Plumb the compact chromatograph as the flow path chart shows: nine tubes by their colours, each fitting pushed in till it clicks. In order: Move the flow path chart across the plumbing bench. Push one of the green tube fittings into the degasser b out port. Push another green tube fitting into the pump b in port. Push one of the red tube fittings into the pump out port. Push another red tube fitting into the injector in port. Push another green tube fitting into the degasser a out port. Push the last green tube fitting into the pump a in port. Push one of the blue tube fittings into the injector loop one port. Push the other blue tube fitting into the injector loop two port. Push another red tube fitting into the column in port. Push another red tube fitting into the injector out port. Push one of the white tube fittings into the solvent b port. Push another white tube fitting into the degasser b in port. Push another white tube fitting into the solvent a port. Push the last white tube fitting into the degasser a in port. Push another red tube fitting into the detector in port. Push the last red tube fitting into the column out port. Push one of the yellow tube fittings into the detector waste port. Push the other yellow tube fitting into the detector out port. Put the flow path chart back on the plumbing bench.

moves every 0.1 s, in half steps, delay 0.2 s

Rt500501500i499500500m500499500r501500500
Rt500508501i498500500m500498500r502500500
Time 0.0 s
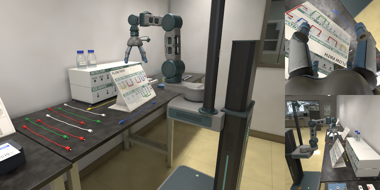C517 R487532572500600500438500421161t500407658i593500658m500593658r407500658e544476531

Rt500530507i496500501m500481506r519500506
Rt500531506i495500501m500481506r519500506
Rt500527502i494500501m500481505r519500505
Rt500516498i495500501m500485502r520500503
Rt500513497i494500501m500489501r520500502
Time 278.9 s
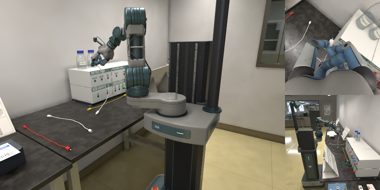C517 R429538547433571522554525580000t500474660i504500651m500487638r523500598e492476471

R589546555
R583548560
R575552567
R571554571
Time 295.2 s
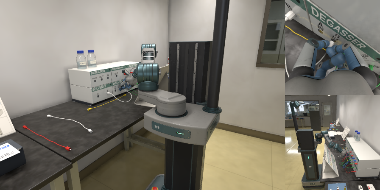C517 R457597619436573524558526577000t500474659i504500652m500487639r523500598e510516545

R493498504503504501500
R490498507503508501500
R488496508
R488496511500504500500
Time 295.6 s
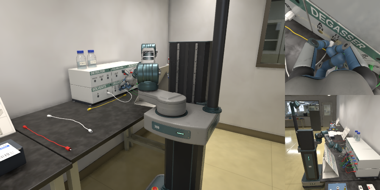C517 R457597619436573526560526576000t500474659i504500652m500487639r523500598e509516545

R488498511
R488498511
R488498511
hold
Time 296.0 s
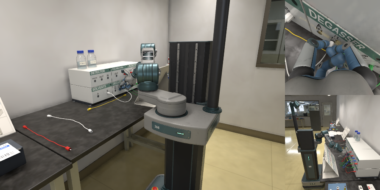C517 R456597619437573525561526575000t500474659i504500651m500487638r523500598e508516545

hold
hold
R498498501
R503498496500500500500
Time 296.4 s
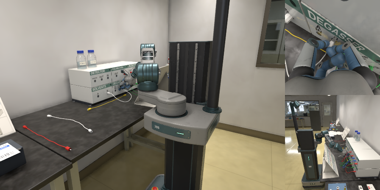C517 R455597620437573526561526575000t500474659i504500651m500487638r523500598e508516545

R503500496
R503500496
hold
hold
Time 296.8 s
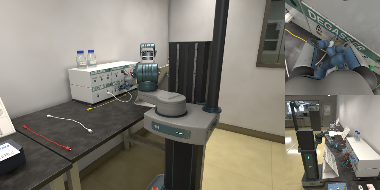C517 R456597619437573526561526575000t500474659i505500652m500487639r523500598e508516544

Rt500486498
Rt500490496
Rt500490496
Rt500485499
Rt500491501
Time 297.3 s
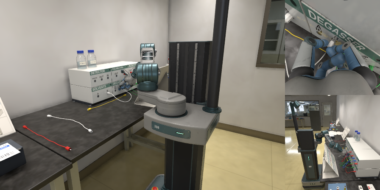C517 R456597619437573526561526575003t500466656i504500652m500487638r523500598e508515544

Rt500497502
hold
Rt500503501
hold
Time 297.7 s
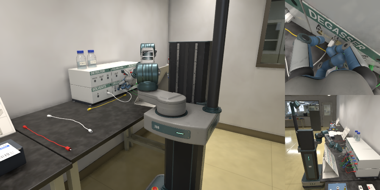C517 R456597619437573526561526575012t500457657i504500652m500487638r523500598e508515544

hold
hold
R510482488
R518462477
R515444456501496502500
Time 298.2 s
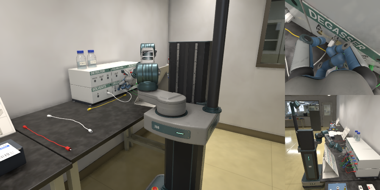C517 R457596619437573526561526575010t500459657i504500651m500487638r523500598e509514544

R509438439
R499436424500494500500
R488436412500494500500
R480440409499492498500
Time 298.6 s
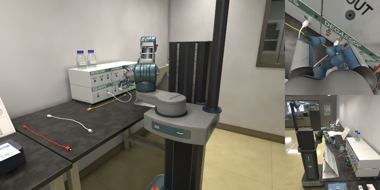C517 R459583607436572525559526577010t500459657i504500651m500487638r523500598e508502533

R475446409497492499500
R469454406498492501500
R462462405500494500500
R452470403499494498500
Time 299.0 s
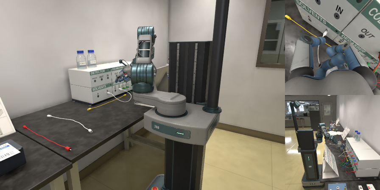C517 R454572587434572522555526579010t500459657i504500651m500487638r523500598e504490516

R447478406497492499500
R445486407498492501500
R441492409500492500500
R437496409500494500500
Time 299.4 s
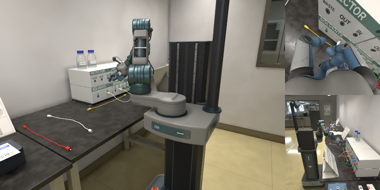C517 R444567567434572519551526582010t500459657i504500651m500487638r523500598e498483500

R435498410500494500500
R436500411500494500500
R434502412499492498500
R429506415500492500500
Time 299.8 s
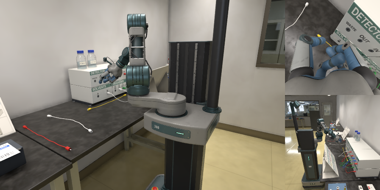C517 R431567548433572516548526584010t500459657i504500651m500487638r523500598e492480485

R425510420500494500500
R419516427500494500500
R415522436500494500500
R410530448500494500500
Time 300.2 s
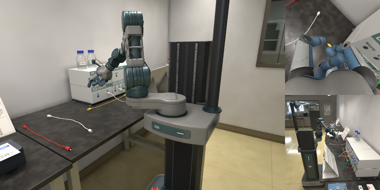C517 R416569531432572513544526586010t500459657i504500651m500487638r523500598e486479475

R407536456500492500500
R406542466501492502500
R404546475501494502500
R403548483501496502500
